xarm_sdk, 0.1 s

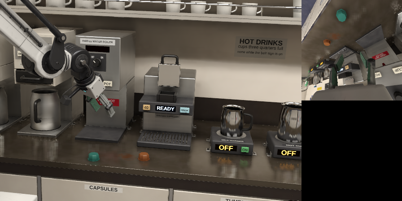R 491 -282 164, 57 -22 -79, 49 87 11, 56. Camera -783 -605 534, 96 12 -24, 14 -99 4
arm.set_servo_cartesian([490.8, -282.4, 164.4, 172.0, 37.2, 145.9])
arm.set_gripper_position(380)

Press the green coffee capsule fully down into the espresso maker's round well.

arm.set_servo_cartesian([454.4, -249.4, 114.7, 178.4, 38.8, 154.8])
